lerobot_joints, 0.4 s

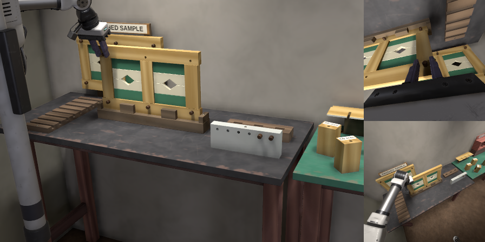R joints -68 104 87 105 91 71 139, 799 115 258, 40 0 -92, 0 100 0, 26. Torso joints 672. Base. Camera -528 -890 630, 82 43 -37, 45 -89 -4
{"j1.pos": -67.6, "j2.pos": 104.2, "j3.pos": 87.3, "j4.pos": 105.5, "j5.pos": 90.9, "j6.pos": 70.7, "j7.pos": 139.2, "grip.pos": 24, "t1.pos": 671.8, "forward.pos": 0.0, "left.pos": 0.0, "turn_left.pos": 0.0}

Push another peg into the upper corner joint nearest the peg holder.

{"j1.pos": -69.4, "j2.pos": 106.0, "j3.pos": 85.6, "j4.pos": 113.2, "j5.pos": 90.8, "j6.pos": 71.3, "j7.pos": 132.8, "grip.pos": 24, "t1.pos": 671.8, "forward.pos": 0.0, "left.pos": 0.0, "turn_left.pos": 0.0}
